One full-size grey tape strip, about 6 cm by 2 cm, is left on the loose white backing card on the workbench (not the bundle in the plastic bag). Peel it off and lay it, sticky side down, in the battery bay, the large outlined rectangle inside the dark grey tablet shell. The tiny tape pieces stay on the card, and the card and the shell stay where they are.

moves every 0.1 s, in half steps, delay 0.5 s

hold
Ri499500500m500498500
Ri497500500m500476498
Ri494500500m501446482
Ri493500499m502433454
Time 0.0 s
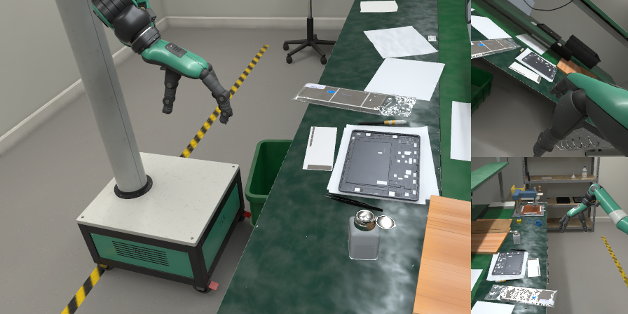C535 R465619465500600500594500467119t521486652i530630654m506630655

Rm502451448
Rm502478462
hold
Rm501498492
Rm500500494
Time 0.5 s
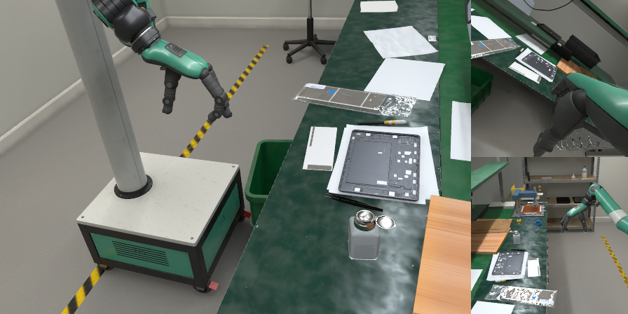C535 R465619465500600500594500467095t521486652i524628654m507576636

R510504499500510500500
R525508494498526498500
R539512492496536499500
R549516491496538499500
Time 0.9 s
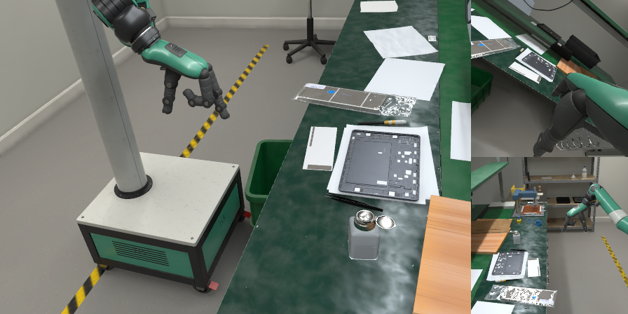C535 R465619465500600500594500467083t521486652i522625654m509554597

R557520488498538498500
R561522487498538498500
R567524487496538499500
R573526486494538499500
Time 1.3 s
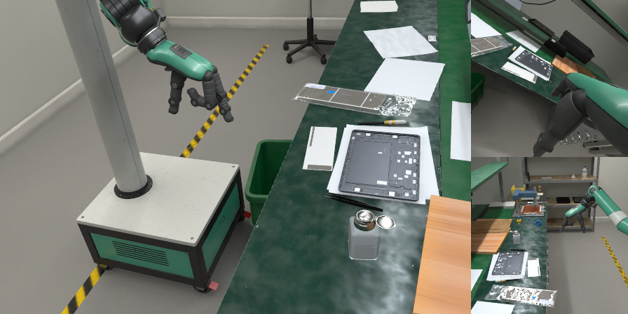C535 R470621464500600499587499451083t521486652i522625654m508555593

R576526483495538497500
R578526483495536497500
R578526483496536499500
R579526485496538499500
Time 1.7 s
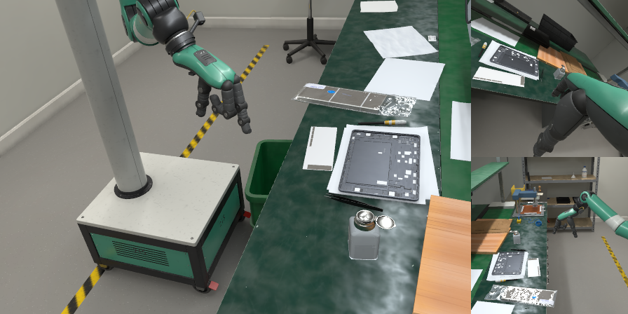C535 R483625461500600498569498428083t521486652i522625654m508555593

R578526483494538497500
R579526485496538499500
R573528486496538499500
R566530485496538499500
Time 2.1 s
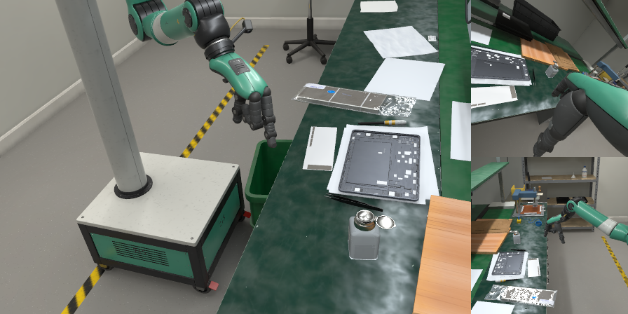C535 R500631457500600496546496411083t521486652i522625654m508555593

R555534486496538499500
R545538488496536499500
R535540491496536499500
R529536492496538499500
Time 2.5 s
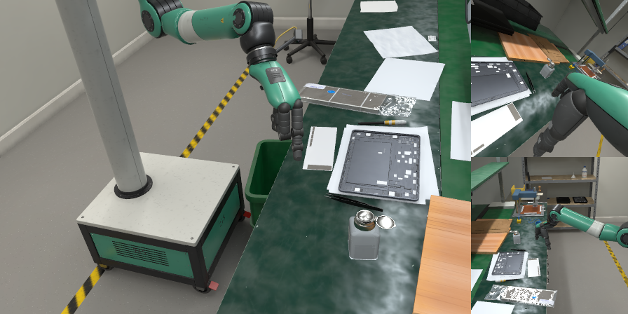C535 R517638453499600493518493402083t521486652i522625654m508555593

R518522496498528498500
hold
R500500500
hold
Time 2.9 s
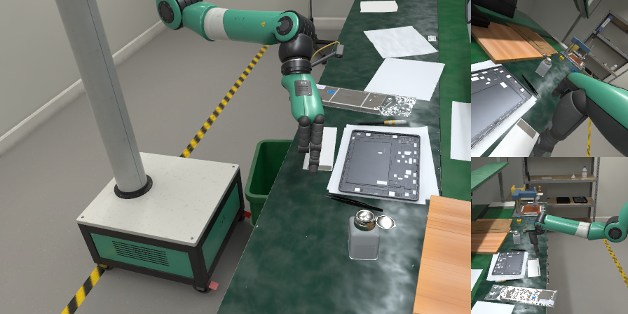C535 R527646450498600491489491401083t521486652i522625654m508555593

hold
R500504500
R498508498
R498510498
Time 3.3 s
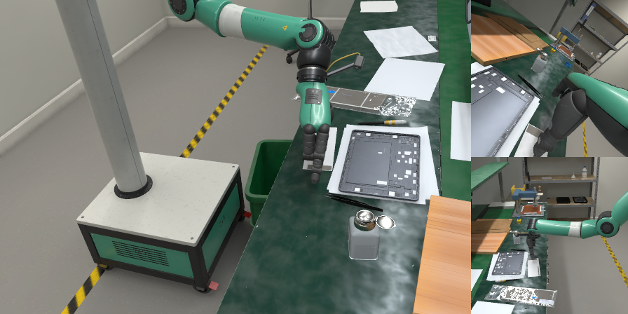C535 R529649450497599490477490403083t521486652i522625654m508555593

R498510500
R498510500
R498510500
R498510498
R498510500
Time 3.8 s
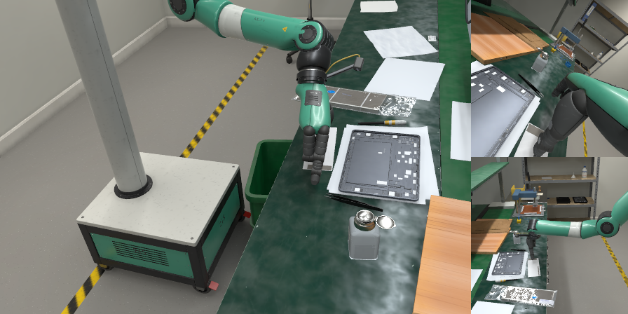C535 R529650450497599490477490403083t521486652i522625654m508555593

R500510500
R500512500
R500510500
R500510500
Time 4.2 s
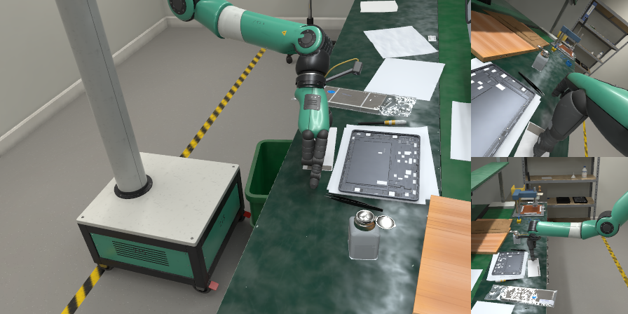C535 R529653450497599490477490403083t521486652i522625654m508555593

R500512500
R500500500
R498498502
hold
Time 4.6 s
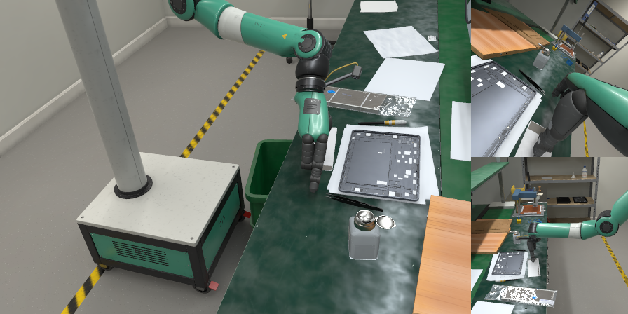C535 R529655449497599490477490403083t521486652i522625654m508555593

hold
Rt501501500
hold
hold
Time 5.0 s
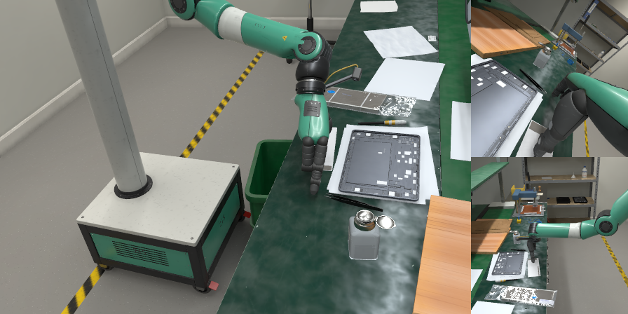C535 R529655449498600491477491403084t521486652i522625654m508555593

hold
hold
hold
hold
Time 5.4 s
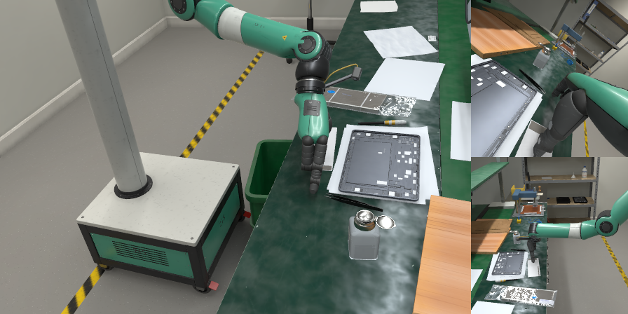C535 R529655449498600491477490403084t521486652i522625654m508555593

Rt501502501
hold
Rt501502500
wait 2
Rt500502500
Rt500503501
Rt501505501
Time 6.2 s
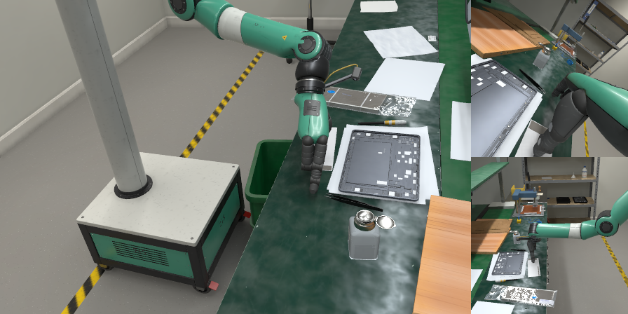C535 R529655450498600491477490403083t522486652i522625654m508555593

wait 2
Rt500503501
R500502500
hold
Rt500501500
hold
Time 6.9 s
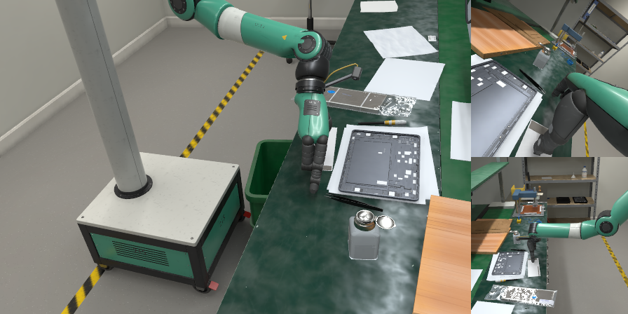C535 R529655449498600491477491403079t522490652i522625654m508555593

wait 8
Rt499501500
hold
hold
Rt500502500
hold
hold
Rt500502501
hold
hold
Rt500501500
Rt500500499
hold
hold
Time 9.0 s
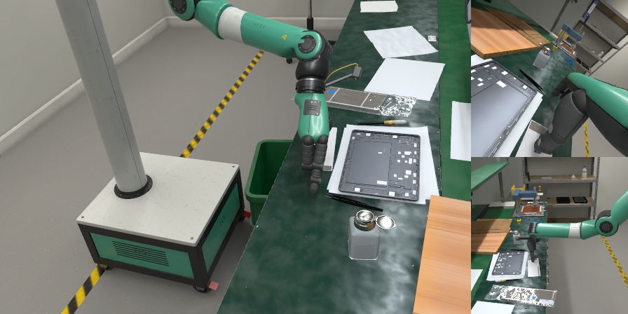C535 R529655449498600491477491403078t522492652i522626654m508555593

hold
hold
hold
hold
hold
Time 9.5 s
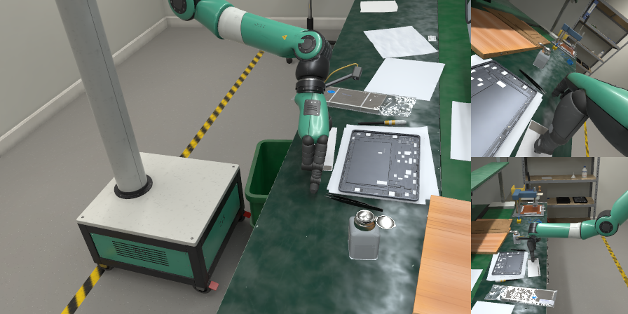C535 R529655449498600491477491403079t522491651i522626654m508555593

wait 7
R498502500
R492502503
R485502506
R477504509
R469504510
R463504513
R465504513
R473504510
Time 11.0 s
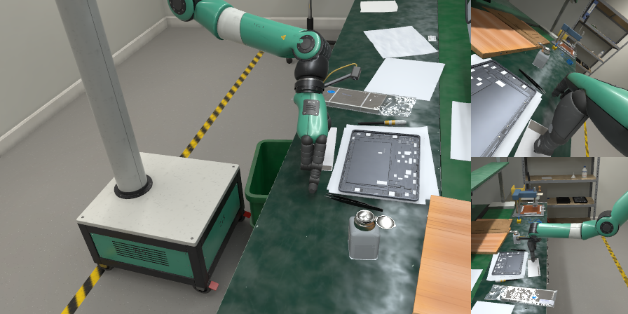C535 R527655450498600491477490403079t523491651i522626654m508555593

R479504507t498500500
hold
Rt498499501
R498504500t497499500
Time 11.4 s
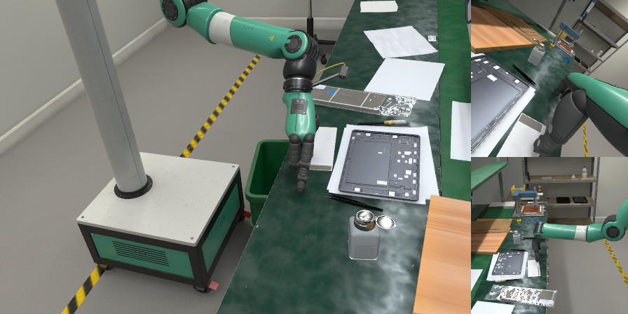C535 R521655453498600491477491403079t523491651i522626654m508555593

Rt498500500
Rt497501500
Rt497501500
hold
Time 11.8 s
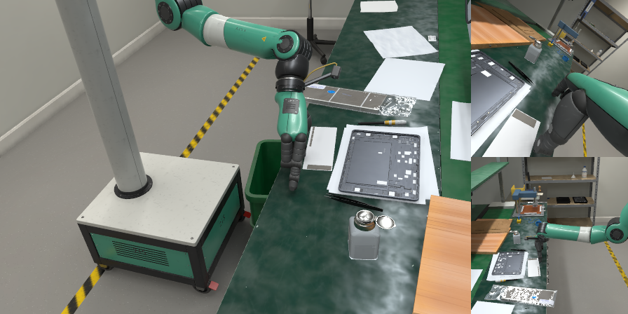C535 R518655453498600491476491403079t523491652i522626654m508555593

hold
hold
Rt496501500
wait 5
Rt496501499
hold
hold
Rt497501500
hold
hold
